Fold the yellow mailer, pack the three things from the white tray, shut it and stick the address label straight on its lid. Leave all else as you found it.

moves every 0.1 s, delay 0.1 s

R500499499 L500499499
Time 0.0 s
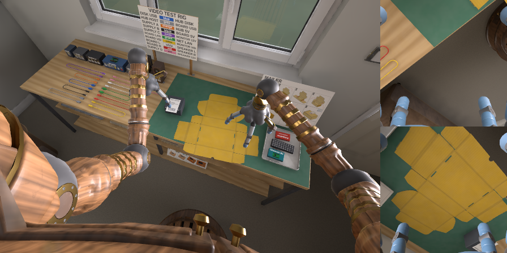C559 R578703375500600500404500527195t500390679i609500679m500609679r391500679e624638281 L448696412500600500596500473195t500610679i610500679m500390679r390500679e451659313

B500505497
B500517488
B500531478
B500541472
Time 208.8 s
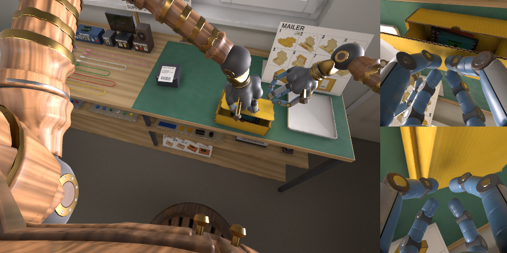C559 R595657388458589517463466587029t500476679i525500679m500525679r476500679e660586278 L559646365536591521420542456013t500516678i518500679m500483678r483500679e446528368

R466501519495500481500 L497517485510498509500e531524504
R465501520495501481500 L497519486510498509500t500503501e535521502
R465501521496501481500 L497519487510499510500
R469501519497501482500 L498517487510499510500
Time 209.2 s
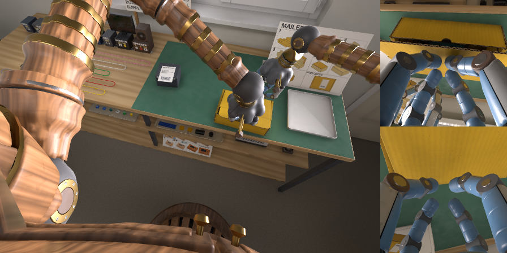C559 R581658397485598510457485589029t500476679i525500679m500525679r476500679e646573302 L558653360523590536416538460014t500516678i518500679m500483678r483500679e460534369

R481499511498500489500 L498510492
R493498502 L499503496502500502500
Lt500502501
hold
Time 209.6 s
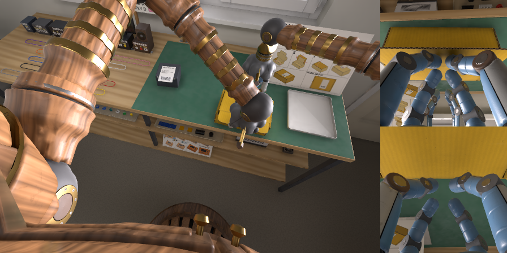C559 R574659402502600506455496589029t500476679i525500679m500525679r476500679e633568315 L557658357516588545413534463015t500518679i518500679m500483679r483500679e472537367

R499501498e497500503 L498502497
R498509495e499503500 L494513486
R497516491 L491523475
R497518490 L493524480t500501501
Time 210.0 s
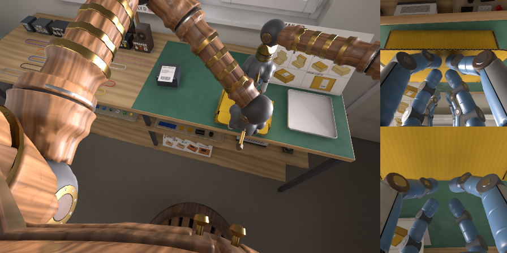C559 R573661402502600506455495589029t500476679i525500679m500525679r476500679e633568315 L556661354515588544413533463015t500518679i518500679m500483679r483500679e473539368

R497516492 L496521490e507518500
R498512496 L499511498
R499509498 Lt500499499
R499506499
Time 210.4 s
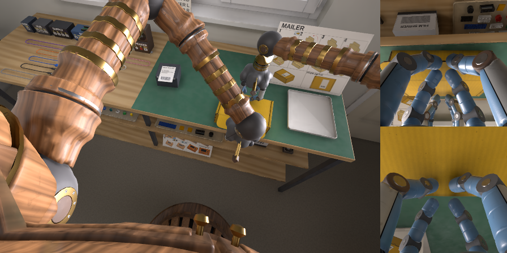C559 R572667399502600507455495589029t500476678i524500679m500525679r476500679e634573314 L555669349515588545413534463016t500519680i516500678m500483679r483500679e476546368

Rt500498501 Lt500499499
L499501500t500499500i502501501
hold
Ri501499501 Li503501501
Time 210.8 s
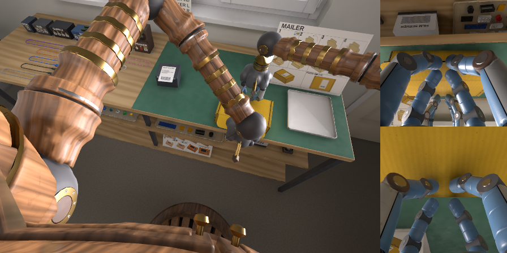C559 R573668399502600506455495589028t500477678i524501678m500525679r476500679e634573315 L555669349515588544413534464015t500518679i516500678m500483679r483500679e476546369

Rt500497502
R499506499 L500508499502500499500
R500507499 L501518498505499499500i503501502
Rt500496502 L501524498507499498500e517526497
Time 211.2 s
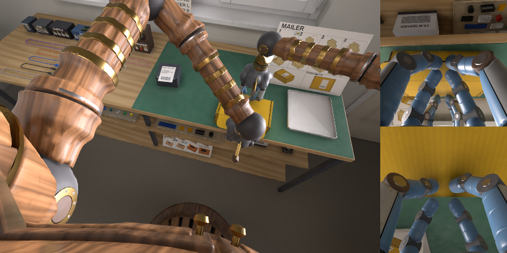C559 R573667399502600506455496589028t500477678i524501678m500525679r476500679e634573315 L555670349516588545413534464014t500517679i516500678m500483679r483500679e477548369

L500527498508500497500i500500501e519527495
Ri501498502e498503501 L499527497508500497500i499500499
Rt500495503 L499524498507500497500i498500499
Ri502498502 L499517500504500498500r499502501e503525498
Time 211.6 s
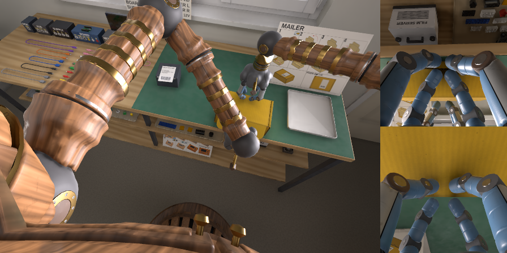C559 R573668400502600506455496589028t500477678i524501678m500525679r476500679e634573315 L555681349518581555415541467014t500517679i519500680m500483678r484499678e485559367

Rt500495503 L499511502m500498501e495519501
L501503505m499497502e491513502
L502498507r497499501e489508503
R500507499t500494503 L502495508501500500500m498496503e491503503
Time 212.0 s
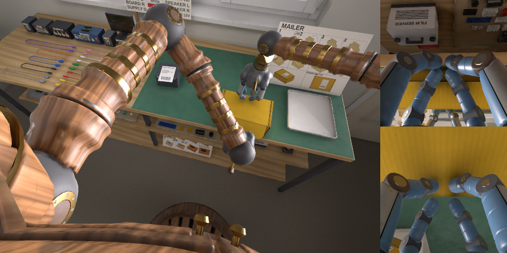C559 R573667400502600506455496589029t500476679i524500679m500525679r476500679e634573315 L555685349519579558415543469012t500517679i517500679m501485677r485502678e484567367

L503492510m497494503r495497502
R500505499 L504487512m495492504r493495503
R500504498t500493503i503498502 L504485514m494491504r492494504
R500503498t500492503i503497502 L503484514m494490504r491494504
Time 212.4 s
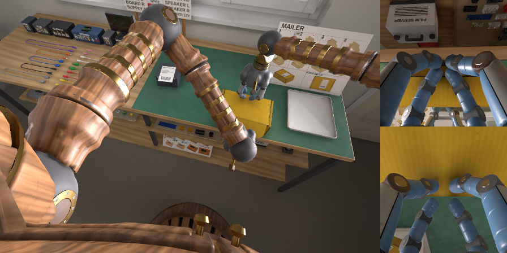C559 R573667400502600506455495589028t500477678i524501679m500525679r476500679e634573315 L556683351519579558415543469010t500517679i517500679m504488677r487504677e482566368

R499503498i504497502 L503482514m493489505r491493505e495483502
R499504499t500491504i504496502 L503481512m493490504r490494504
R500505499t500491504 L503481511m493490504r491495504
R500506499t500490504 L503482510500500500500r492496503
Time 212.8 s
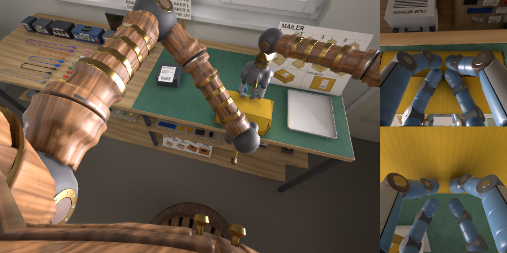C559 R573665400502600506455495589028t500477678i524501679m500525679r476500679e634572315 L558676356519579558415543469014t500517679i517500679m500483679r484500679e479560369

R500507499 L502484508498500500500
Rt500489505i505496502 L502488510495499501500
L503491512491499503500m497494502r494499502e488484502
Ri505495502 L503493513488500504500e487483502
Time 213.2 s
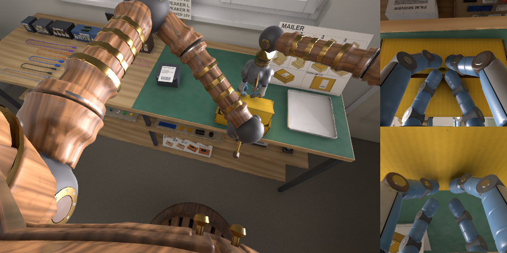C559 R573664401502600506455495589028t500477677i524501679m500525679r476500679e634571316 L559671359518582555415541467016t500517679i517500679m498481680r482498679e476555370

Rt500488506 L503494512487500504500m498495502r495500502
R499511496i505495502 L502495509490500503500
R498512495t500487506 L501496506494500501500
Rt500487506i506495502 L501498502m497495502r496499502
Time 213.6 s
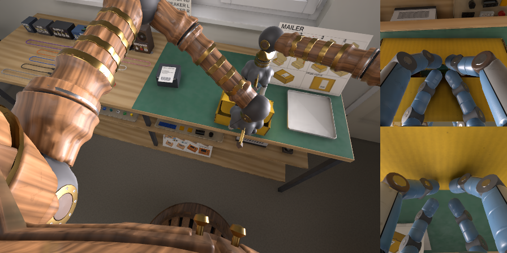C559 R573665401502600506455495589028t500477678i524500679m500525679r476500679e634571316 L560670362513591540412529461016t500517679i517500679m499482679r482499679e471550370

R499511496 L500499499501499500500
R498513495t500486506 L498499496502499499500m498496502
R498514495 L498498494502500499500
R498514495 L497496493503500499500r498498501
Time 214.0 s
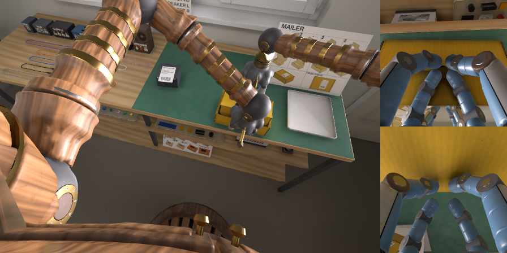C559 R573665400502600506455496589028t500477678i524500678m500525679r476500679e634572315 L559670360513591539413529461016t500517679i517500679m500481679r480500680e470550370

R499513496t500486506i506497503 L497496491m497497501r499498501e503497499
R500509497i501501501e500504500 L496495487502500499500m500501499r502500499e504496499
R500508497i500502501 L495493485502500499500m502504498r504501498
R500509497t500491504i500503500 L496494490
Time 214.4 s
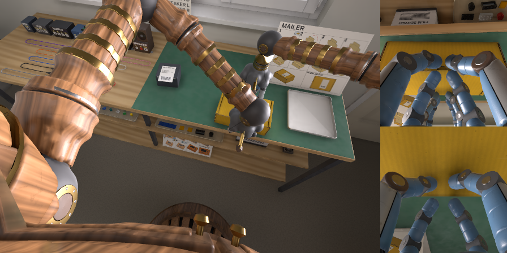C559 R573667399502600506455496589032t500473680i528496680m500525679r476500679e634572315 L558668356514590542413532462019t500517679i517500679m497479681r479499681e472548370

Rt500491504i499503500 L498498496501500500500m502503499
Rt500492504i499504500
Ri498504500
R499508498t500490503i499504500m500502500r498500500 L499499500t500502500i502500500m500499500r499501500
